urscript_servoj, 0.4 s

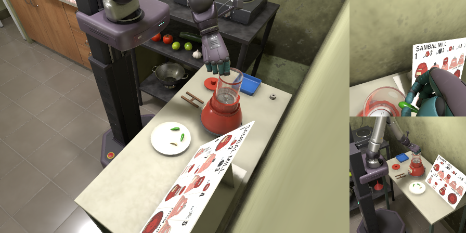R joints -4 23 8 131 72 -26 -16, 477 34 278, 21 21 -96, 70 -71 0, 1, tips 18 33 106, 19 54 108, 7 44 68, -10 42 60, -21 41 54. Torso joints 847. Base. Camera 738 -569 803, -40 51 -77, 79 62 0
servoj([-0.0741, 0.4013, 0.1482, 2.2851, 1.2530, -0.4591, -0.2745])
rq_move(252)
set_thumb([0.018, 0.033, 0.106])
set_index([0.019, 0.054, 0.108])
set_middle([0.007, 0.044, 0.068])
set_ring([-0.010, 0.042, 0.060])
set_little([-0.021, 0.041, 0.054])
set_torso([0.847])
set_base([0.000, 0.000, 0.0000])

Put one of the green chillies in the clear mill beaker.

servoj([-0.0540, 0.5230, 0.1983, 2.2460, 1.0103, -0.4942, -0.0921])
rq_move(255)
set_thumb([0.018, 0.035, 0.105])
set_index([0.019, 0.049, 0.106])
set_middle([0.007, 0.044, 0.067])
set_ring([-0.010, 0.042, 0.059])
